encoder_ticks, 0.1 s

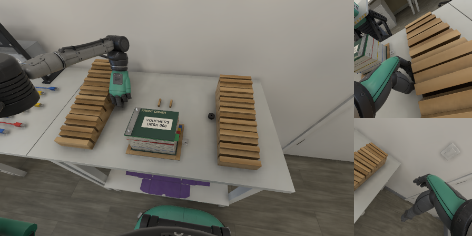R joints 116 105 -84 126 -93 76 -158, 404 -404 258, 1 1 -100, 100 0 1, 96, tips 15 -12 123, 21 106 124, 4 106 125, -13 107 122, -28 104 102. L joints 89 37 -94 56 96 -104 -148, 537 320 18, 15 17 -97, 97 15 18, 18, tips 15 -30 124, 24 -63 126, 6 -62 124, -10 -40 60, -21 -39 54. Torso joints 224. Base. Head 8 45. Camera 142 11 466, 59 10 -80, 14 -99 -2
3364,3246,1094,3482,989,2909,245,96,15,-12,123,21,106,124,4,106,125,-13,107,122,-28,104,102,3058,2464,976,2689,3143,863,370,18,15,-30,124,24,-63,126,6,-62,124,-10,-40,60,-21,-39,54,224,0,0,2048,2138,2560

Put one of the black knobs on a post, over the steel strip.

3364,3246,1094,3482,989,2909,245,96,15,-12,123,21,106,124,4,106,125,-13,107,122,-28,104,102,3057,2464,976,2688,3143,864,369,3,17,-50,118,22,-52,122,6,-53,121,-10,-41,57,-21,-39,52,224,0,0,2048,2139,2559
